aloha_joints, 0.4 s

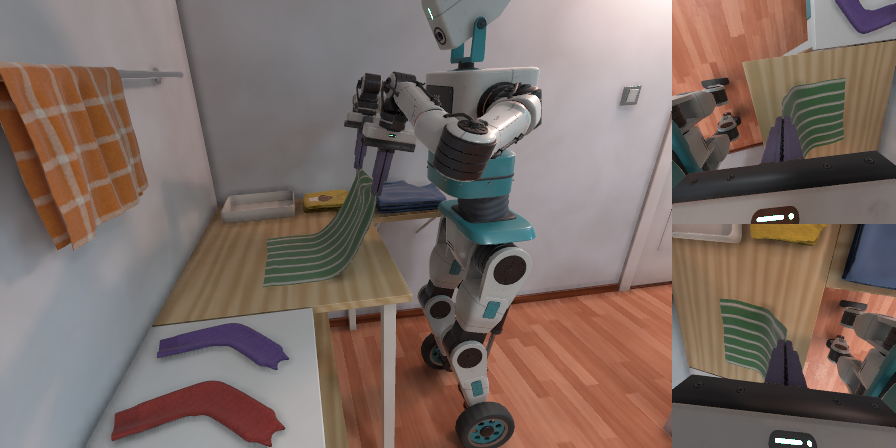R joints 81 44 -66 134 85 -101 -5, 360 -132 1032, 21 10 -97, -98 -1 -21, 2. L joints 80 47 -65 136 85 -102 -5, 357 149 1032, 22 -9 -97, 98 2 22, 2. Torso joints 398. Base. Camera 536 1018 1322, -7 -92 -40, -99 10 -6
[1.390, 0.825, -1.126, 2.368, 1.491, -1.772, -0.080, 0.02, 1.405, 0.770, -1.150, 2.337, 1.485, -1.761, -0.086, 0.02, 0.398, 0.000, 0.000, 0.000]

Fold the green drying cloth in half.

[1.538, 0.824, -1.120, 2.348, 1.614, -1.783, -0.064, 0.00, 1.553, 0.766, -1.143, 2.314, 1.606, -1.772, -0.070, 0.00, 0.398, 0.000, 0.000, 0.000]
